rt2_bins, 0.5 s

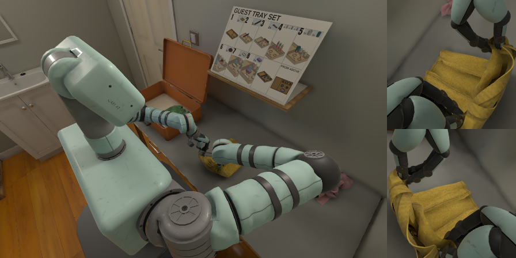R 348 -48 125, -25 -1 -97, 91 33 -24, 0, tips 14 36 103, 18 45 105, 6 45 105. L 346 75 125, -25 0 -97, -91 33 24, 0, tips 15 -40 102, 19 -48 105, 4 -43 103. Base. Camera 5 -332 836, 42 55 -72, 75 -66 -7

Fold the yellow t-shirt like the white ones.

0 176 129 133 127 143 126 255 128 128 128 128 128 128 128 128 128 179 127 133 129 143 128 255 128 128 128 128 128 128 128 128 128 128 128 128
